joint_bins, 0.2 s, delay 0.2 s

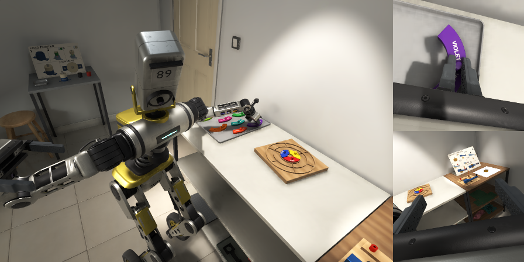R joints 128 130 -60 113 -25 85 -27, 162 -398 451, 73 68 -7, 68 -73 3, 110. L joints -44 37 71 92 -142 63 26, 115 773 34, 21 63 -75, 95 -31 0, 10. Torso joints 318. Base. Camera 639 -448 786, -55 63 -55, 74 67 3

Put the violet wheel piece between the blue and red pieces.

128 128 128 128 128 128 128 255 120 128 135 148 158 133 100 0 128 128 128 128
